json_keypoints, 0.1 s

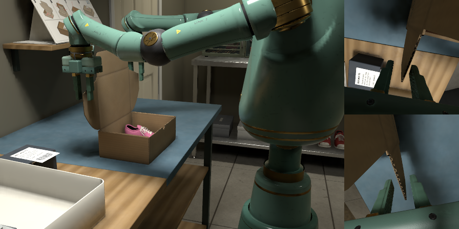R 578 -190 220, -3 -1 -100, 100 -5 -3, 30. L 603 167 223, -2 0 -100, -100 5 2, 30. Base. Camera 26 1142 487, 28 -92 -28, -96 -29 1
{"right": {"points": [580.9, -188.8, 339.7, 552.6, -188.4, 220.4, 602.7, -190.8, 219.1]}, "left": {"points": [605.0, 166.4, 343.2, 577.9, 168.0, 223.7, 627.7, 165.3, 222.8]}, "base": [0.0, 0.0, 0.000]}

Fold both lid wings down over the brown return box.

{"right": {"points": [580.0, -188.6, 338.0, 555.2, -188.3, 218.6, 598.3, -190.3, 217.4]}, "left": {"points": [604.4, 165.9, 340.5, 580.9, 167.2, 220.9, 623.6, 165.0, 220.2]}, "base": [-0.1, 0.0, 0.000]}
